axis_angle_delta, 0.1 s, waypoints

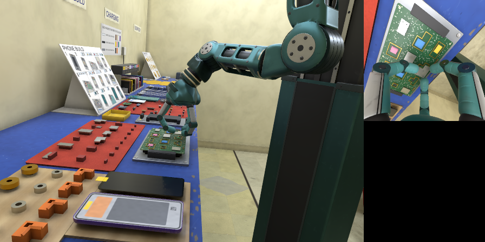R 200 -197 36, 0 0 -100, -93 38 0, 27, tips 0 -22 136, 19 11 137, -19 11 136. Base. Camera 474 457 262, -38 -89 -25, -93 37 9

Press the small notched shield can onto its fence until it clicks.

position: -0.1 0.1 -0.1; rotation: -0.24 0.17 -0.96 1.6; gripper: 1.2; thumb: 0.0 0.2 -0.1; index: -0.2 -0.3 -0.2; middle: 0.2 -0.4 -0.2
base: 0.0 0.0 0.0
